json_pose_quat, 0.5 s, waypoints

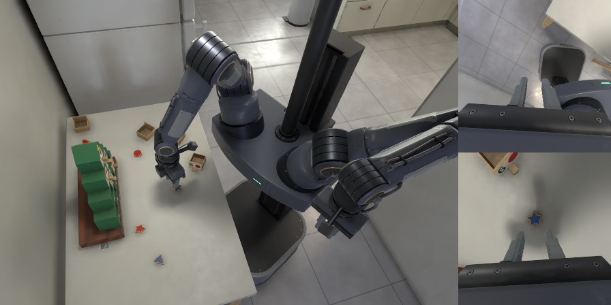R 371 -157 69, -1 0 -100, 8 100 0, 35. L 236 324 294, 0 0 -100, 0 -100 0, 25. Base. Camera 661 361 1012, -45 -41 -80, -73 67 7
{"right": {"position": [0.371, -0.157, 0.069], "rotation": [0.005, -0.040, -0.999, 0.002], "gripper": 0.035}, "left": {"position": [0.236, 0.324, 0.294], "rotation": [0.000, 1.000, 0.002, 0.002], "gripper": 0.025}, "base": [0.000, 0.000, 0.000]}

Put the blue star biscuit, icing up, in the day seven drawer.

{"right": {"position": [0.372, -0.156, 0.027], "rotation": [0.000, -0.034, -0.999, 0.000]}, "left": {"position": [0.236, 0.323, 0.294]}}
